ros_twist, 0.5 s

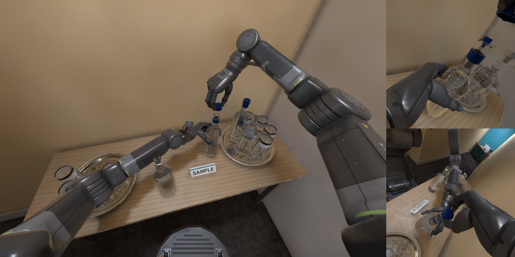R 528 -99 340, 0 0 -100, -47 88 0, 24, tips 15 27 124, 23 67 125, 6 65 125, -10 43 56, -22 42 51. L 529 -101 153, -9 -87 -48, -99 11 0, 91, tips 15 6 125, 21 -99 125, 4 -100 125, -12 -100 121, -28 -100 105. Base. Head 0 47. Camera 78 0 699, 67 0 -74, 0 -100 0

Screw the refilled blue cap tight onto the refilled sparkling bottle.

right_twist: {linear: {x: 0.001, y: -0.002, z: -0.049}, angular: {x: 0.00, y: 0.00, z: 0.00}}
right_gripper: {position: 0.009}
right_thumb: {thumb_x: 0.000, thumb_y: 0.000, thumb_z: 0.000}
right_index: {index_x: 0.000, index_y: 0.000, index_z: 0.000}
right_middle: {middle_x: 0.000, middle_y: 0.002, middle_z: 0.001}
right_ring: {ring_x: 0.000, ring_y: 0.000, ring_z: 0.000}
right_little: {little_x: 0.000, little_y: 0.000, little_z: 0.000}
left_twist: {linear: {x: -0.001, y: -0.001, z: 0.000}, angular: {x: 0.00, y: 0.00, z: 0.00}}
left_gripper: {position: 0.091}
left_thumb: {thumb_x: 0.000, thumb_y: 0.000, thumb_z: 0.000}
left_index: {index_x: 0.000, index_y: 0.000, index_z: 0.000}
left_middle: {middle_x: 0.000, middle_y: 0.000, middle_z: 0.000}
left_ring: {ring_x: 0.000, ring_y: 0.000, ring_z: 0.000}
left_little: {little_x: 0.000, little_y: 0.000, little_z: 0.000}
cmd_vel: {linear: {x: 0.000, y: 0.000}, angular: {z: 0.000}}
head: {pan: 0.00, tilt: 0.00}
